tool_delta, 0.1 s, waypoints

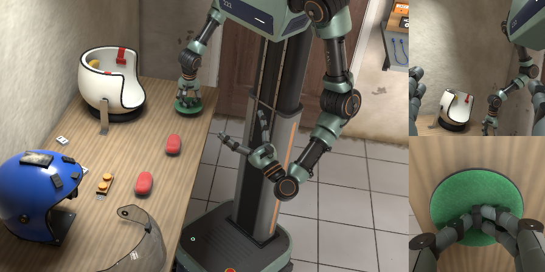R 22 1279 1842, 3 98 17, -99 0 16, 9, tips 0 -13 146, 12 12 147, -12 13 147. L 183 976 1300, -58 -47 67, 81 -21 55, 126, tips 0 75 145, 12 -74 147, -12 -74 147. Base. Camera 1321, 4 62 78, 100 -7 0

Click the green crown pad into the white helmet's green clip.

R500500500499500500491t500527484i500479489m500478489 L500499500 B500500500
